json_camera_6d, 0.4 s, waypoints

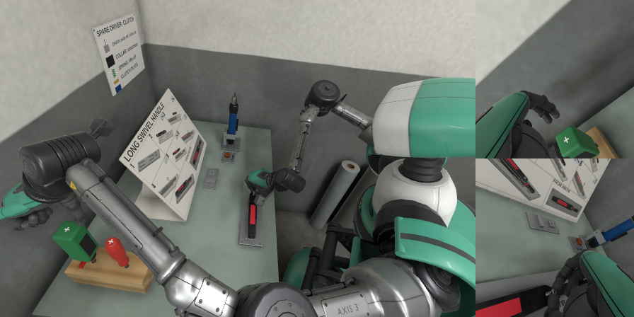R 62 126 804, -4 62 78, -65 -61 45, 0, tips 18 35 106, 19 56 108, 7 44 68, -10 41 61, -21 40 55. L -340 113 421, -10 73 68, 99 16 -3, 58, tips 15 -11 124, 24 -83 125, 6 -83 125, -10 -40 66, -22 -39 59. Base. Camera 661, 9 -74 -67
{"right": {"position": [0.062, 0.126, 0.804], "rotation": [-0.759, 0.489, -0.431, -0.650, -0.612, 0.451], "gripper": 0.000, "thumb": [0.018, 0.035, 0.106], "index": [0.019, 0.056, 0.108], "middle": [0.007, 0.044, 0.068], "ring": [-0.010, 0.041, 0.061], "little": [-0.021, 0.040, 0.055]}, "left": {"position": [-0.340, 0.113, 0.421], "rotation": [0.132, -0.663, 0.737, 0.986, 0.162, -0.031], "gripper": 0.058, "thumb": [0.015, -0.011, 0.124], "index": [0.024, -0.083, 0.125], "middle": [0.006, -0.083, 0.125], "ring": [-0.010, -0.040, 0.066], "little": [-0.022, -0.039, 0.059]}, "base": [0.000, 0.000, 0.000]}

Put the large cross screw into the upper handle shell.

{"right": {"position": [0.061, 0.129, 0.804], "rotation": [-0.759, 0.489, -0.431, -0.650, -0.612, 0.450], "gripper": 0.000, "thumb": [0.018, 0.037, 0.105], "index": [0.019, 0.055, 0.107], "middle": [0.007, 0.044, 0.068], "ring": [-0.010, 0.041, 0.061], "little": [-0.022, 0.040, 0.055]}, "left": {"position": [-0.340, 0.113, 0.421], "rotation": [0.132, -0.663, 0.737, 0.986, 0.162, -0.031], "gripper": 0.057, "thumb": [0.015, -0.011, 0.124], "index": [0.023, -0.083, 0.125], "middle": [0.006, -0.083, 0.125], "ring": [-0.010, -0.040, 0.066], "little": [-0.021, -0.039, 0.059]}, "base": [0.000, 0.000, 0.000]}
